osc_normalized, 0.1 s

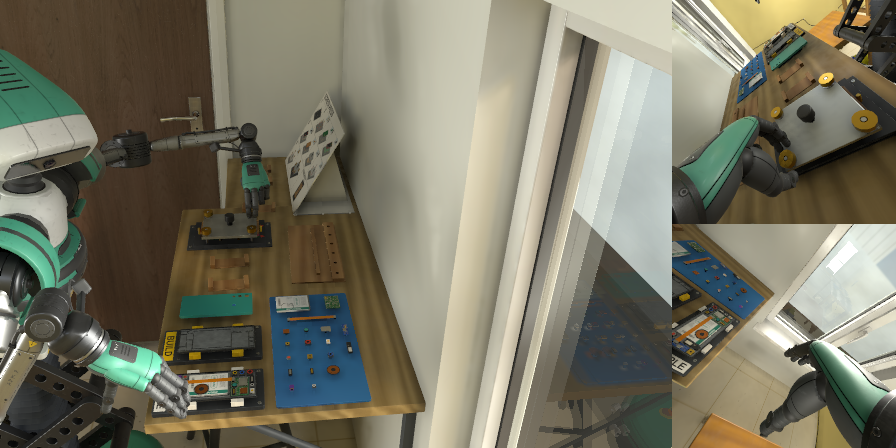R 322 -435 1029, 0 0 -100, 100 0 0, 96, tips 15 -12 123, 21 106 124, 4 106 125, -13 107 122, -28 104 102. L 496 446 907, 1 -1 -100, -11 99 -1, 37, tips 15 -21 124, 23 -73 125, 6 -72 126, -10 -40 64, -21 -39 59. Base. Camera 507 -1190 1761, 13 87 -48, 99 -13 3

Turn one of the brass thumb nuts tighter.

[0.000, 0.000, 0.000, 0.000, 0.000, 0.000, -1.00, 0.000, 0.000, 0.000, 0.000, 0.000, 0.000, 0.000, 0.000, 0.000, 0.000, 0.000, 0.000, 0.000, 0.000, 0.000, 0.002, -0.025, 0.038, 0.000, 0.000, 0.066, 0.23, 0.000, 0.000, 0.000, 0.000, 0.000, 0.000, 0.000, 0.000, 0.000, 0.000, 0.000, 0.000, 0.000, 0.000, 0.000, 0.000, 0.000, 0.000]
